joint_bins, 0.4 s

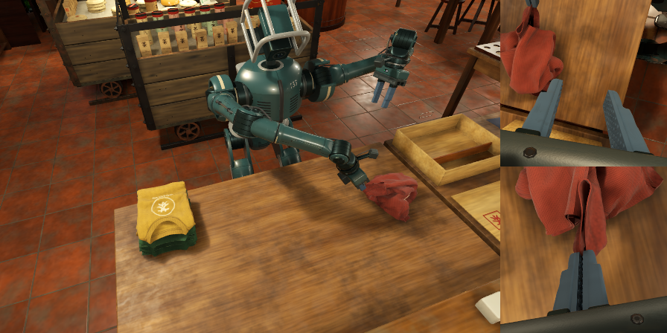R joints 106 -2 -113 63 -48 49 -40, 533 151 885, 7 53 -85, 100 -1 8, 2. L joints 138 70 -96 108 -56 103 -43, 359 286 1094, 17 -26 -95, -98 -1 -18, 43. Torso joints 262. Base. Camera 1132 -439 1691, -70 22 -68, 31 95 -2

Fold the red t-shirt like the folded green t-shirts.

150 152 130 163 123 121 139 0 128 128 128 128 128 128 128 101 128 128 128 128
